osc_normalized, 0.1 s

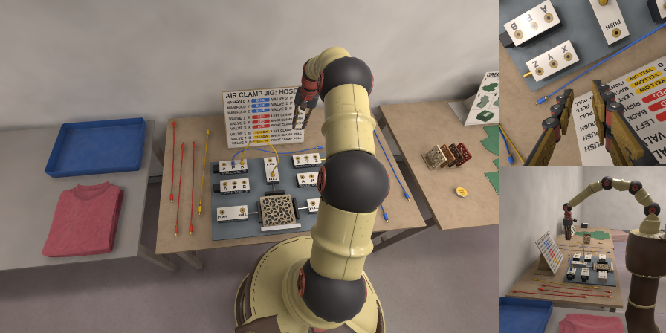R 686 -263 240, -8 6 -100, 57 82 0, 28. Base. Camera 47 168 1103, 49 -14 -86, -29 -96 0

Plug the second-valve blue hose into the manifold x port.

[-0.006, -0.088, -0.049, -0.032, -0.028, -0.186, 0.58, 0.000, 0.000, 0.000]
